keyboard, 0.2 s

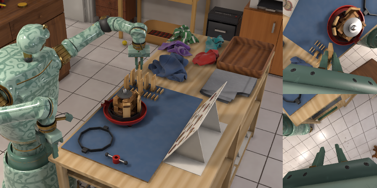R -327 1003 1052, 1 100 1, 71 0 -70, 34. L -1 1035 1741, 1 100 2, -100 1 -2, 13. Base. Camera 1297, 1 57 82, 100 -1 0

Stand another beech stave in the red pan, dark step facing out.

L> a28 r17 s45 q16 x13
